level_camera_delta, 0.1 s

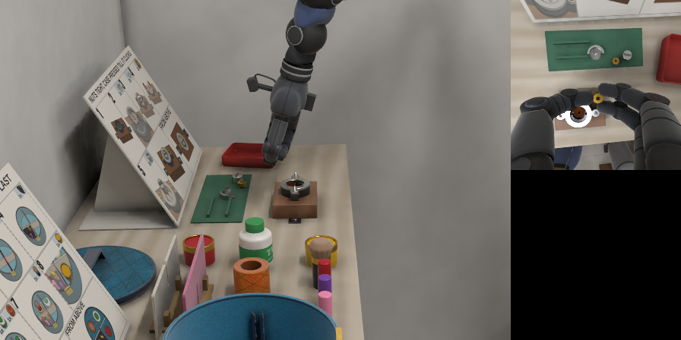R 6 571 1563, -28 96 9, 19 -4 98, 5, tips 0 -15 159, 15 12 160, -15 13 159. Base. Camera 1459, -2 36 93, 100 5 0

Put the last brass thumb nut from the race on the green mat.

R476504544491543508496t500502499i500498499m500498499 B500500500
